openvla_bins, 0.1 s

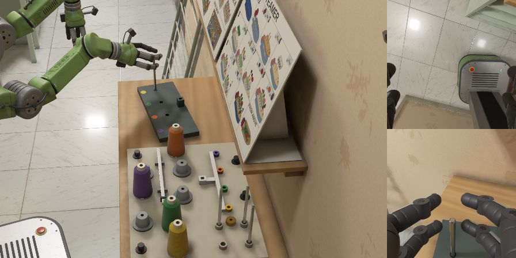R -138 -252 1930, 80 7 59, 47 54 -70, 22, tips 18 -19 147, 18 19 147, -18 19 146, -18 -20 146. L -438 -319 2060, -2 79 61, 38 57 -73, 126, tips 18 74 147, 18 -74 147, -18 -74 147, -18 74 147. Base. Camera 1144, 1 -79 -61

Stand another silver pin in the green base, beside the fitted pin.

128 128 128 128 128 128 45 128 128 128 128 128 128 128 128 128 128 128 128 128 128 128 128 128 128 255 128 128 128 128 128 128 128 128 128 128 128 128 128 128 128
